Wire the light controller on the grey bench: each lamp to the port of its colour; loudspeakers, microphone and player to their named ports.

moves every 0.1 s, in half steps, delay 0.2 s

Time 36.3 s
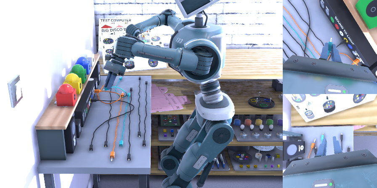C523 R484664770491586549598500518021e541608795 L457672670462587468436500577012e485603616

L489528549500536500500
L491532550500536500500
L491534550500536500500
L491534548500536500500
L491530542502532501500e502514513
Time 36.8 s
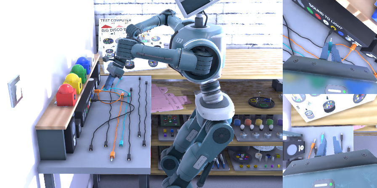C523 R484664770491586549598500518021e541608795 L454679684453587483466500594012e486608622

L493526536502526501500
L488522528500522500500
L482522521500520500500
L474520514502516501500
L472518507500512500500
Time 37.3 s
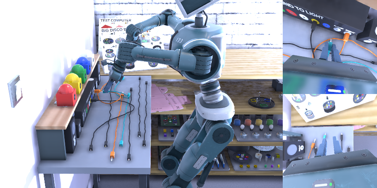C523 R484664770491586549598500518021e541608795 L452686694450587496492500600012e486613626

L480512501
L494504500
hold
hold
L489500500
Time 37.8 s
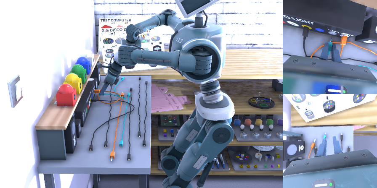C523 R484664770491586549598500518021e541608795 L446691696450587502503500600012e486616626

L480500501501500503500
L480502501
L481500500
L480500501
L478500501
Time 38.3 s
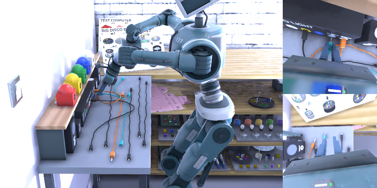C523 R484664770491586549598500518021e541608795 L443691696449586502503499600012e486617626

L473498499e501500509
L473498499e501498509
L477498500
hold
hold
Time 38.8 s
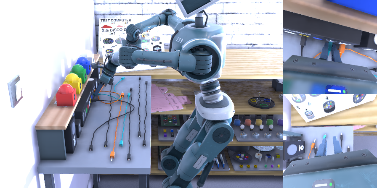C523 R484663770491586549598500518021e541607795 L439691697450587502503499600012e487617628

L490498498
L496498499501500503510
L496498499501500503509
hold
hold
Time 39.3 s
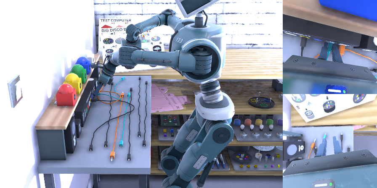C523 R484664770491586549598500518021e541608795 L438691697450586502503499600020e486617628

L502498501
L511484500
L520466497500498500500
L524460481500492500500
L522462463500486500500
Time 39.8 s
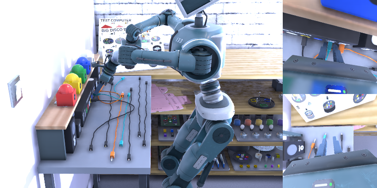C523 R484664770491586549598500518021e541608795 L440688696449586502503499600021e486616627

L517472442500478500500
R499502496 L513482428498472499500e496470458
R499506480500502500500 L512486415498466499500
R499510461500504500500 L512484407500462500500
R498516435500506500500 L514486403501462498500
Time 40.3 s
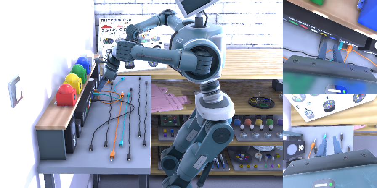C523 R484664769491586549598500518021e541608795 L444681685449586494487499599021e485608618

R497522414500508500500e415468459 L514488401501462498500e501482439
R495526402500510500500e403470446 L514490401500460500500e504482442
R496528399498512499500e402482435 L514492401500460500500e507486441
R497530397497512501500e407492428 L514496403500462500500e508492437
R497528397497510501500e411498421 L514496403498462499500e512494438
